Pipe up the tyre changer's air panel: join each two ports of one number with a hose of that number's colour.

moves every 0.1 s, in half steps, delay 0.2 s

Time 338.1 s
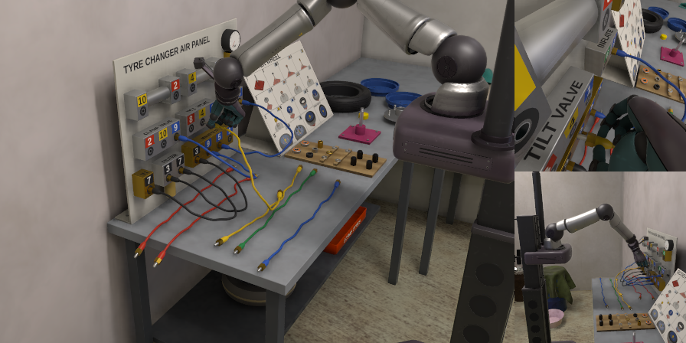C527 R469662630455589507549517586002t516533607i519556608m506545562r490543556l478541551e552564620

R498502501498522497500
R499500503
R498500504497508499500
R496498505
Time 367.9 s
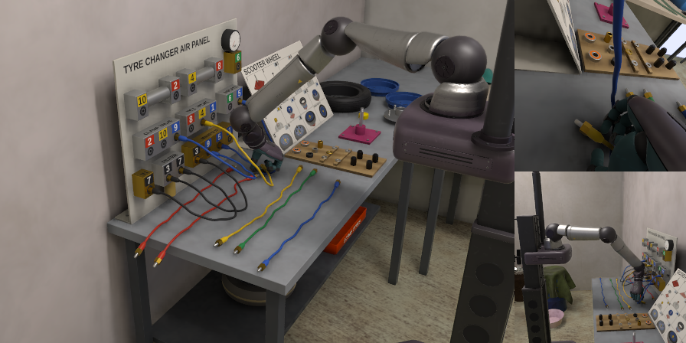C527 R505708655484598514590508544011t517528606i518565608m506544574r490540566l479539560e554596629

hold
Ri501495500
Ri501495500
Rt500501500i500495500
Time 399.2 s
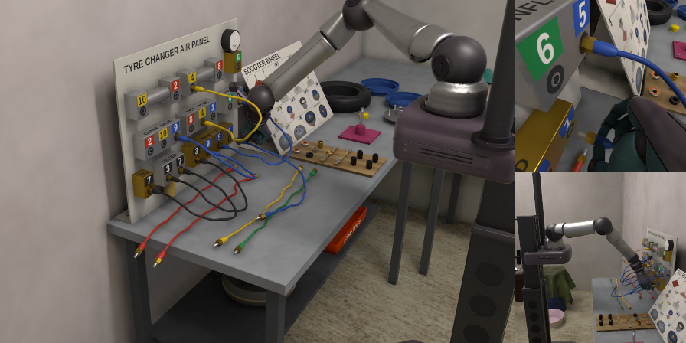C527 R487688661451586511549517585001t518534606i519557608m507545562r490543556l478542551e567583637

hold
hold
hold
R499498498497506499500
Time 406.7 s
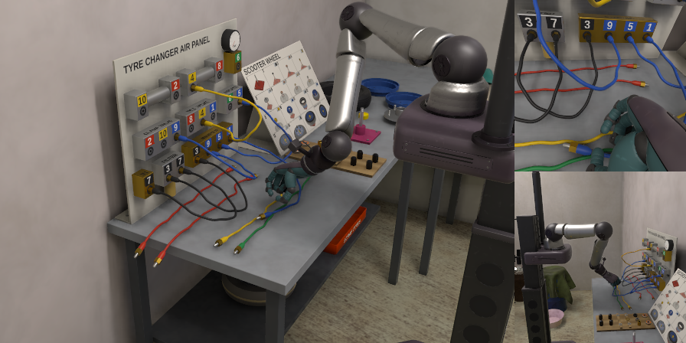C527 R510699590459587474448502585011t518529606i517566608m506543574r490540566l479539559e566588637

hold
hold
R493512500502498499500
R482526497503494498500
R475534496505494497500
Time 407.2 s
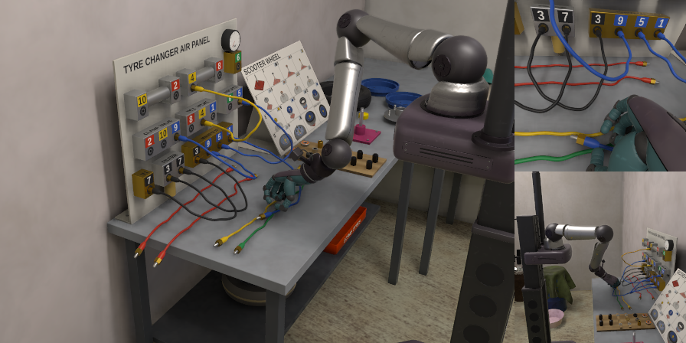C527 R510702588459587472445501583011t518529606i517566608m506543574r490540566l479539559e565593637

R473532497
R479520503
R484510509
R492506509
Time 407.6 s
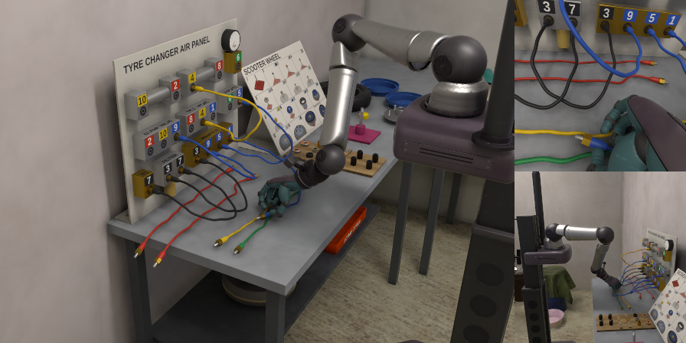C527 R506707588461588473442500582011t518529606i517566608m506543574r490540566l479539559e561596634

R496506505
R501506502
hold
hold
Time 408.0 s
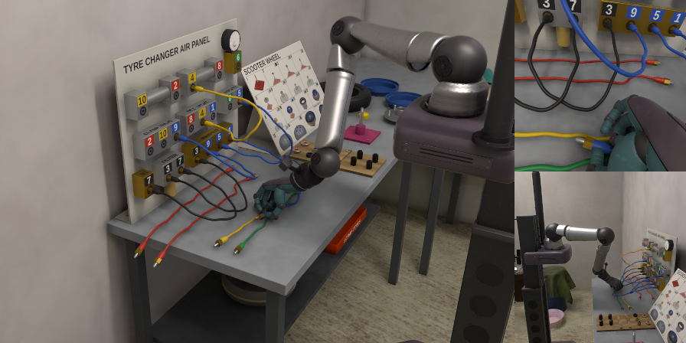C527 R503709589461588473442500582011t518528606i517566608m506543574r490540566l479539559e560597634

Rt499500501
hold
Rt499499501i501495500
R502502499
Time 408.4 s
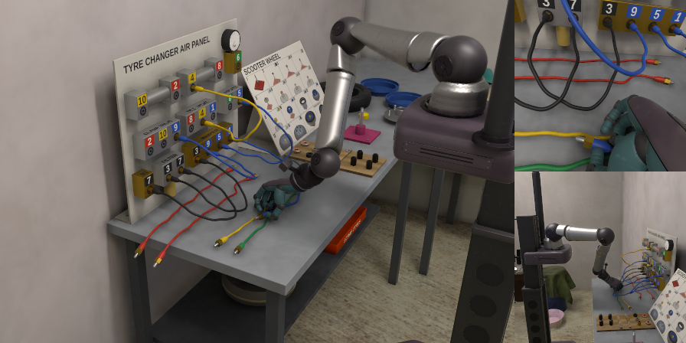C527 R504710589461588473442500582011t518529606i517566608m506543574r490540566l479539559e560597634

Ri500495500
Ri500495500
Ri500495500
Ri500495500
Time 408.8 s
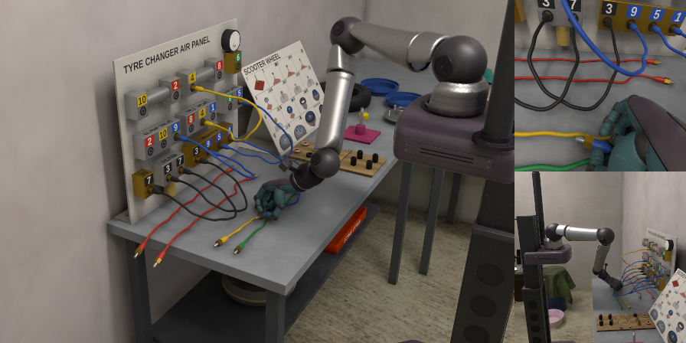C527 R503710589461588473442500582009t518528606i518561608m506543574r490540566l479539559e560597634

Ri500495500
Ri501495500
Ri501494499
Ri501494499
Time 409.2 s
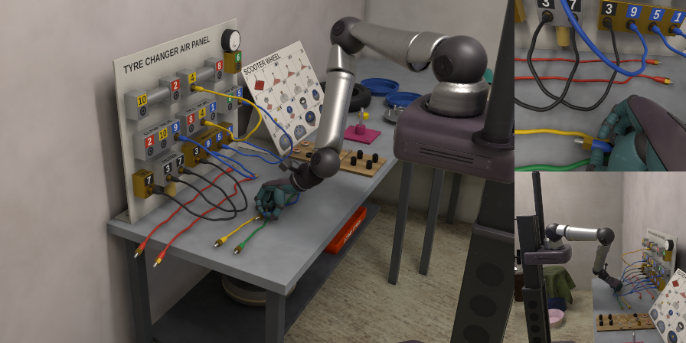C527 R503709589461588473442500582007t518528606i518556609m506543574r490540566l479539559e560597634

Ri501494498
Rt500506498i501494496m500500499r500500499
Rt500512495i502489492m500500497r500500497l500500498
Rt501517493i503484489l501500497
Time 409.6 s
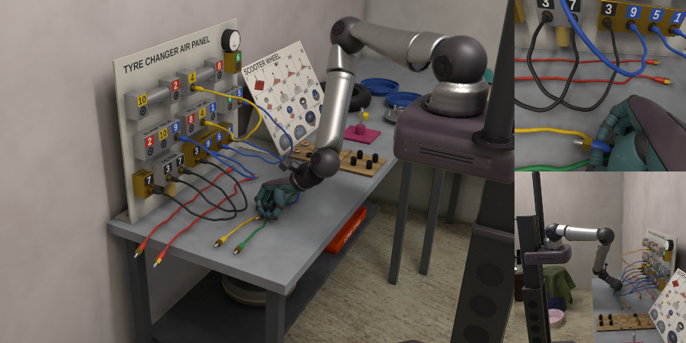C527 R503709590461588473442500582006t518528606i519553609m506543574r490540566l479539559e560597634

Rt500516492i503484489m500500497r500500497
R500504500i503482488m500500497r500500497l501501497
Rt500516491m500500497r500500497
Rm500500497r500500497l500500498
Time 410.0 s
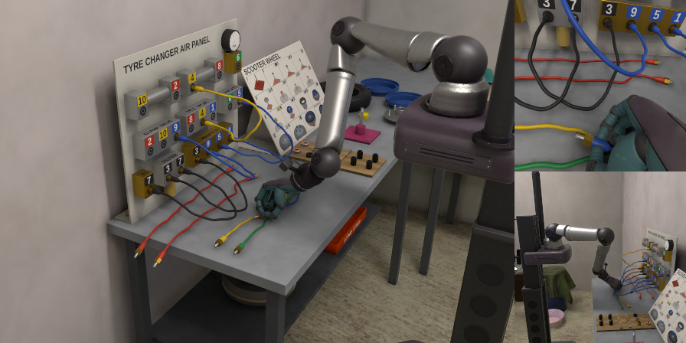C527 R504709589461588473442500582002t519532607i519554609m506543571r490540563l479539556e560597634

Rm500500497r500500497l500500498
hold
Rm500500497r500501497l500501498
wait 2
Rm500501498r499501499l500501499
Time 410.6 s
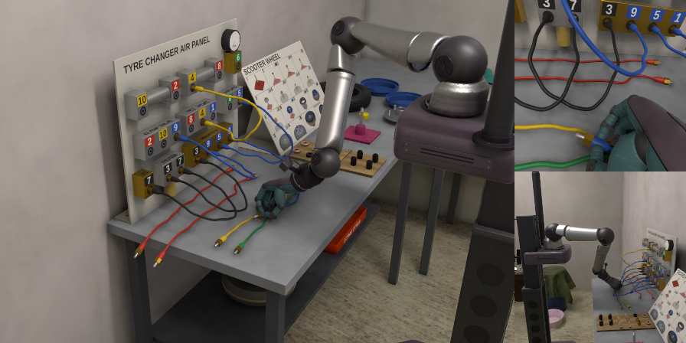C527 R504709589461588473442500582002t519532607i519554609m506544565r491540558l479540552e560597634

hold
R501502502
R504486502498504501500m500501499r500502499
R510466506495510503500
R522440515491520505500
R535424524488528507500e550454531
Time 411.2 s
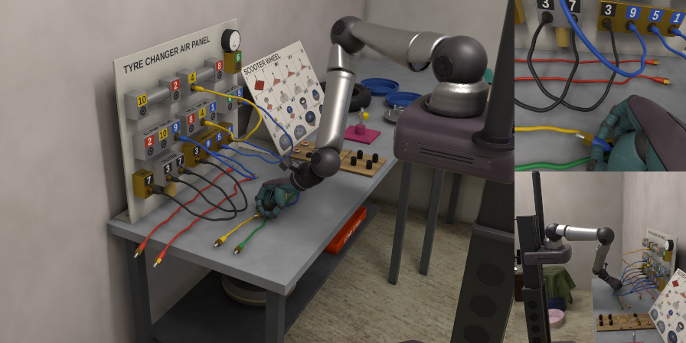C527 R504709589461588473442500582002t519532607i519554610m506545563r490542556l478541551e560597634

R541420539486536504500e560448532
R542426549486542499500e564446530
R533428562485544495500
R519430570484544493500
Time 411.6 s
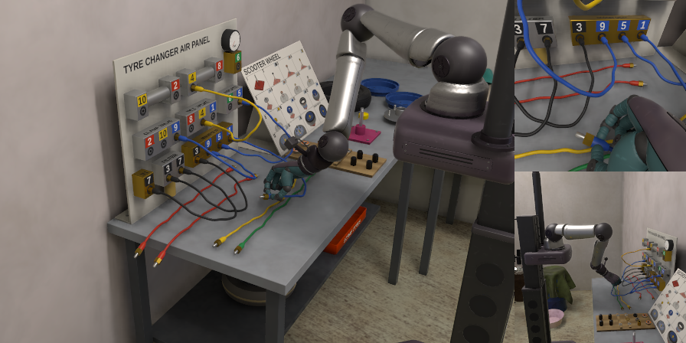C527 R509696594454585474458505591002t519533608i519554610m506545562r490543556l478541551e567590638

R501428578483542494500
R486430584483542494500
R469430590483542494500
R455430591484542493500e521424481
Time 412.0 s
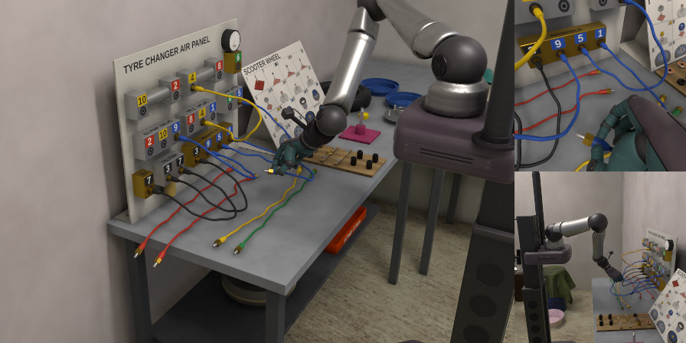C527 R512685605451585478480514597002t519533608i519554610m506545562r490543556l478541551e577577641

R439428586485544495500
R429430581485544495500
R418432573485544495500
R410436568485544495500e466488481
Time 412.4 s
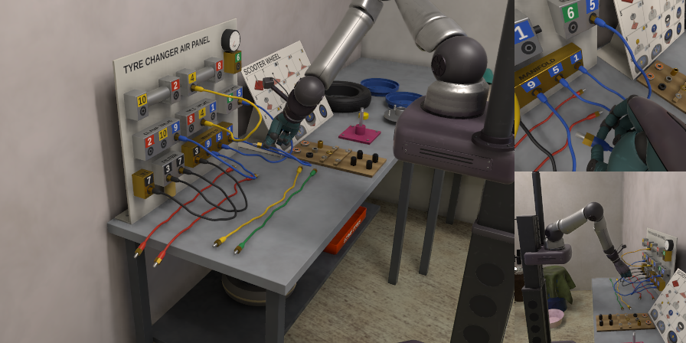C527 R503672623449585484510524596002t519533608i519554610m506545562r490543556l478541551e582563638

R403448561486542496500
R404468558489540497500
R415490545492532498500
R434504534496524498500
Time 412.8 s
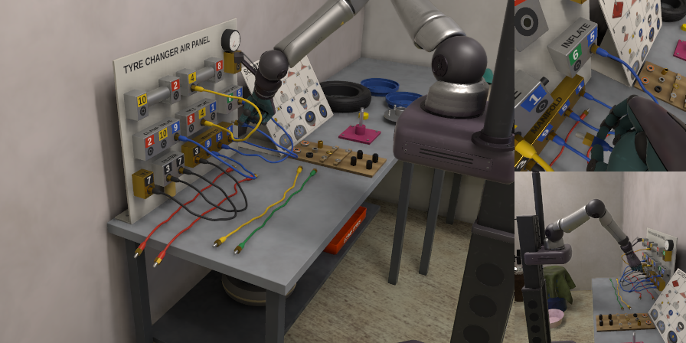C527 R487661635448585490535532588002t519533608i519554610m506545562r490543556l478541551e577559634

R462508518499514498500
hold
hold
hold
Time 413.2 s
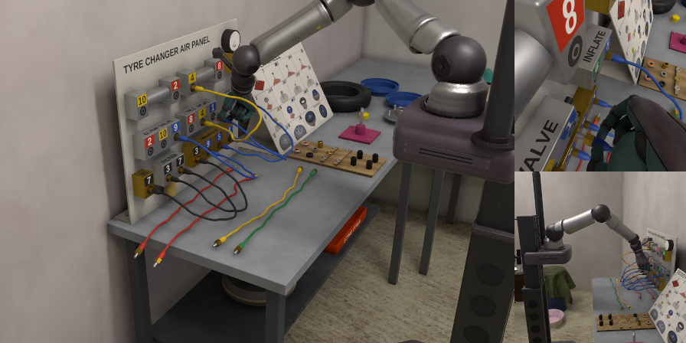C527 R476662641448585495547534582002t519533608i519554610m506545562r490543556l478541551e567565632

hold
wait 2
R504498502498500501500
R506498506
R502498508497500502500
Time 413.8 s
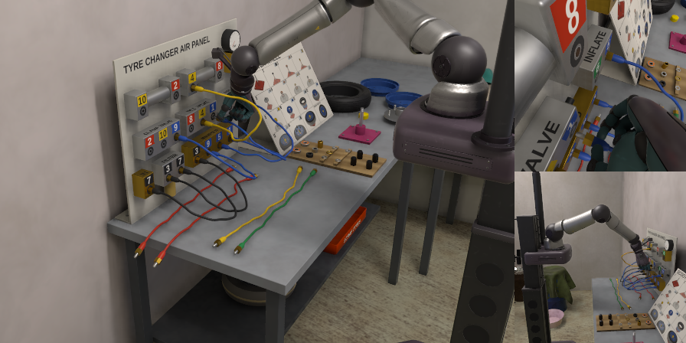C527 R475662641448585495547533582002t519533608i519554610m506545562r490543556l478541551e567566632

R499500505
R496500505
R493500504
R493498504
